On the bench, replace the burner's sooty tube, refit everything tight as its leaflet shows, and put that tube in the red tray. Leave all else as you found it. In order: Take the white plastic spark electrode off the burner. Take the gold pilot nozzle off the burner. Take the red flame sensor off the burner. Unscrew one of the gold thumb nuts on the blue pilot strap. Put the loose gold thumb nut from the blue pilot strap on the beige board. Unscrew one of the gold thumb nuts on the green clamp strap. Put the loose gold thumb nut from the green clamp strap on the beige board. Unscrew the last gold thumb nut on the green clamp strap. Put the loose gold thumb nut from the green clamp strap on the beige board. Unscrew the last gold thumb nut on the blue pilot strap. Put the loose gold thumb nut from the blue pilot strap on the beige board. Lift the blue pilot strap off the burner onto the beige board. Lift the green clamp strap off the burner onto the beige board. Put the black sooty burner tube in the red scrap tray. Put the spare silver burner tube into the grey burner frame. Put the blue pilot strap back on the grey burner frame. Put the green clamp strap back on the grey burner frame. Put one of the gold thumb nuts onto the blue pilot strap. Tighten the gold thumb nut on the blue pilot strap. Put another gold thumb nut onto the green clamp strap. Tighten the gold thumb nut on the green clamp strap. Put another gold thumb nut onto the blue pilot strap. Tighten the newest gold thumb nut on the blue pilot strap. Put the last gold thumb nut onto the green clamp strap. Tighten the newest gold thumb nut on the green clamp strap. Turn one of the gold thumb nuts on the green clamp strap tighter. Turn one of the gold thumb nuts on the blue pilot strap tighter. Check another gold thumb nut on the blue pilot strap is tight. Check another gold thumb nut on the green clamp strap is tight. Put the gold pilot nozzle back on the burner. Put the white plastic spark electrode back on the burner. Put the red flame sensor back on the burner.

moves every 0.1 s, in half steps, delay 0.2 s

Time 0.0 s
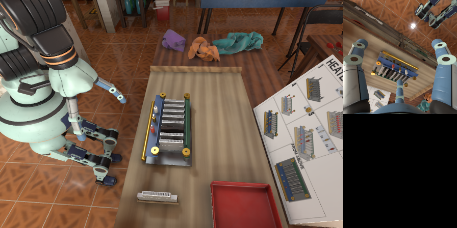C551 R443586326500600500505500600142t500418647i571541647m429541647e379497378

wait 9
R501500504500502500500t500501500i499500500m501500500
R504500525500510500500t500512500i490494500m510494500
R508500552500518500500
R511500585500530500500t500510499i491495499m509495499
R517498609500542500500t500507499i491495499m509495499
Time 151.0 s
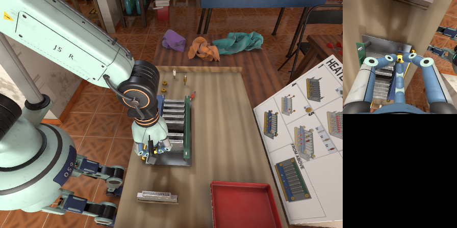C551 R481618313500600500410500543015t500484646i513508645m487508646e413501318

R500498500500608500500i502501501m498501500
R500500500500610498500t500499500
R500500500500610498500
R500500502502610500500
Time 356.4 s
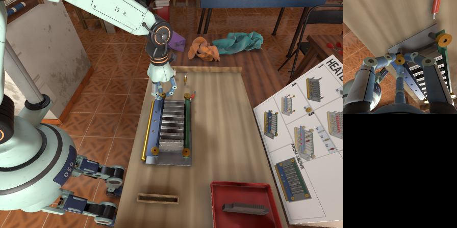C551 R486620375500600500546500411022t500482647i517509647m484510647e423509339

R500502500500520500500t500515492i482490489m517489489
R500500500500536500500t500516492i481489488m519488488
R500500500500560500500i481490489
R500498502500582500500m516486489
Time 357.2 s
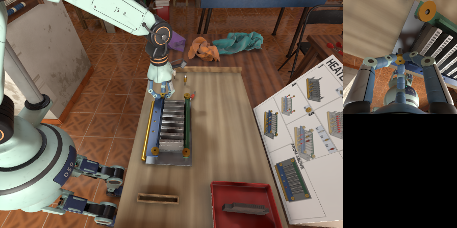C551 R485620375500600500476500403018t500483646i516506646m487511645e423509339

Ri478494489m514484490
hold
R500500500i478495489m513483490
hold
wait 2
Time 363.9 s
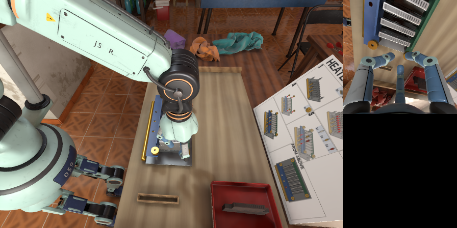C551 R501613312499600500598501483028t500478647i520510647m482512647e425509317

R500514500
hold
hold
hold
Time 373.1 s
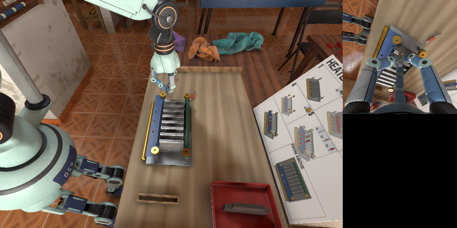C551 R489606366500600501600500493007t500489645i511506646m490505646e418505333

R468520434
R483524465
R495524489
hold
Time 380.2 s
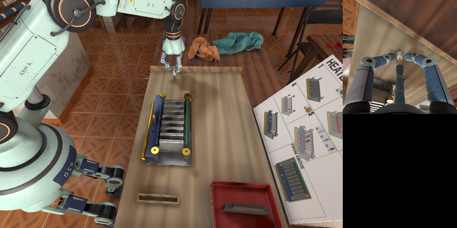C551 R498625421500600500600500493026t500479647i518511647m482510647e437535366

hold
R500500500
Rt500505500i495497500m505497500
hold
Rt500505500i495497500m506497500
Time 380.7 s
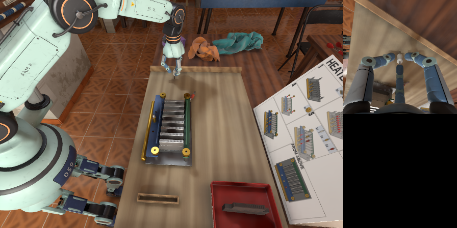C551 R498626421500600500600500493026t500479647i518510647m481511647e437536367

Rt500505500i495497499m506497499
Rt500505500i495497499m506497499
Rt500505500i495497500m505497500
Rt500505497i493496496m506496496
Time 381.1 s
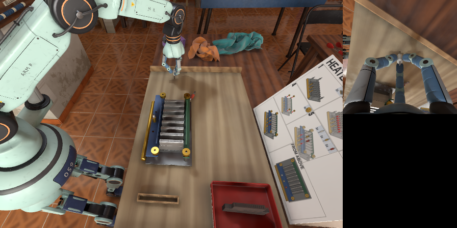C551 R498626421500600500600500493012t500486647i512507647m488507647e437536367

Rt500514491i481489487m518489487
Rt500523485i471483476m528484476
Rt500525484i470482474m531483474
hold
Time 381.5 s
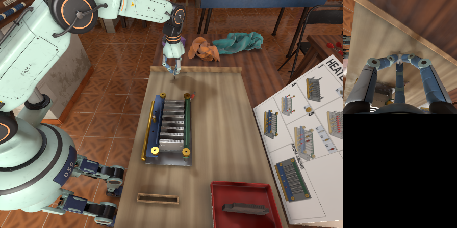C551 R498626421500600500600500493009t500487646i511506647m490506646e437536367

Rm529484476
hold
hold
R500484500
R500466500
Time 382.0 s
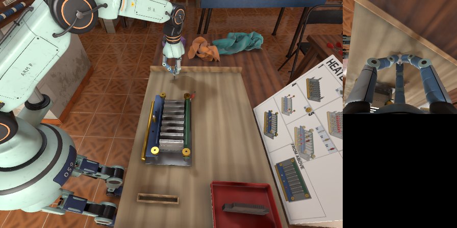C551 R498626421500600500600500493007t500488646i510506646m490505646e437536367

R500446500
R497432495
R492430475
R486440450
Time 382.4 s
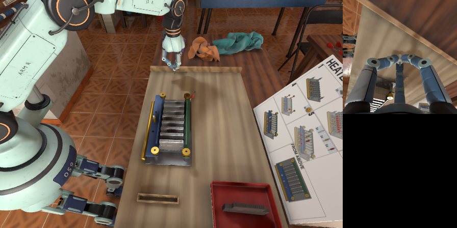C551 R498615421501600500600499493007t500488646i510506646m490505646e435532365

R478462419
R470480394
R467492380
R467498378
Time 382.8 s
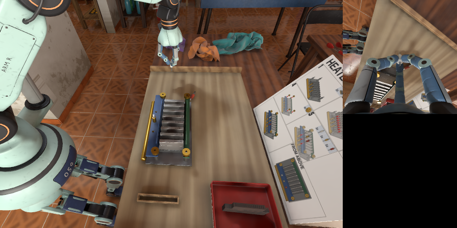C551 R494607408501600500600499493007t500488646i510506646m490505646e430522357

R465500379
R465500379
R467502380
R470504384m530485476
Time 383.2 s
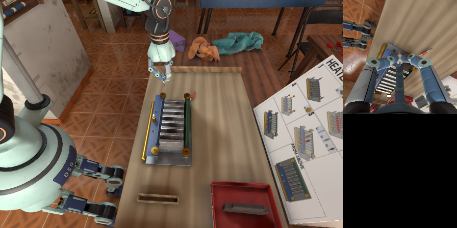C551 R486606378501600501600499493007t500488646i510506646m490505646e418505337

R476512407
R482520432
R490524465
R498522490
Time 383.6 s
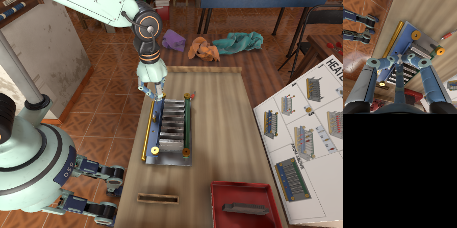C551 R480608358501600501600499493007t500488646i510506646m490505646e412501330

R500514500
R502504500
R500500500
hold
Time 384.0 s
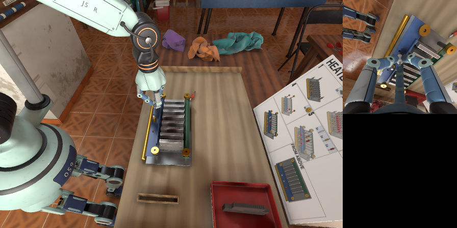C551 R479612356500600500600500493007t500488646i510506646m490505646e412501329

hold
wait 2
R498502500501500496500
R499504502
R498506500
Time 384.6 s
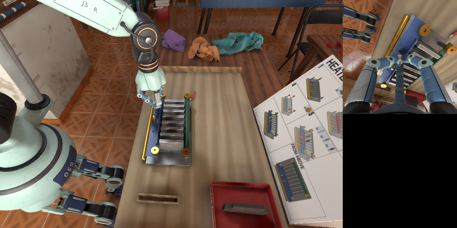C551 R479612356501600500600499493007t500488646i510506646m490505646e412501329

R500510500
R502512500
R500512500
R500510500
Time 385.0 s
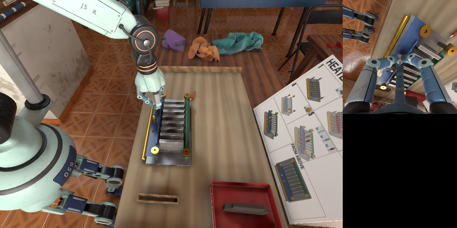C551 R479614356502600501600498493007t500488646i510506646m490505646e412501329

R500510500
R500508500
R500504500
hold
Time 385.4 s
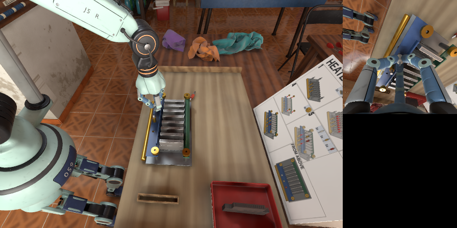C551 R479616356502600501600498493007t500488646i510506646m490505646e413502329

hold
R500508500
R500516500
R500518500
R500516500
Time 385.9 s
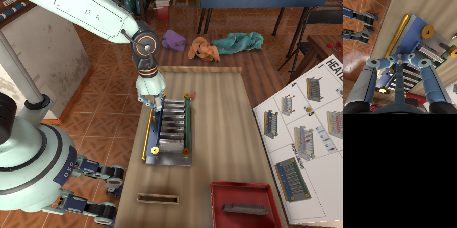C551 R479617356502600500600498493007t500488646i510506646m490505646e414502330

R500516500t500523485i471481474m530486476
R500520500
R500518500500500500500
Ri471483476m529483476
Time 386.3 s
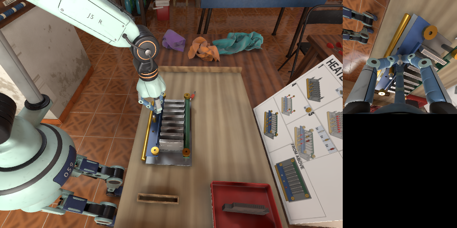C551 R479619356503600501600497493007t500489645i510506646m490505645e415502330

R500510502
R500502502
R500498502
R500496502
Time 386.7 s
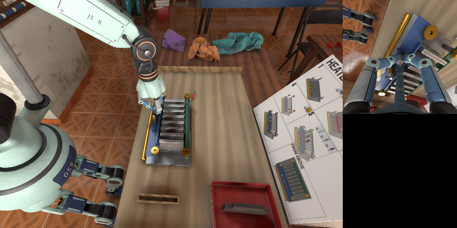C551 R479619356503600501600497493007t500489645i510506645m490505645e415502330

hold
R500496502
hold
hold
R500500500
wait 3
R500498502t500515492i481489487m520489487
R500496502500498500500t500503499i496498498m504498498
R500494502500500500500t500498500i501501500m499501500
R500496502500502500500t500497500i503502500m497502500
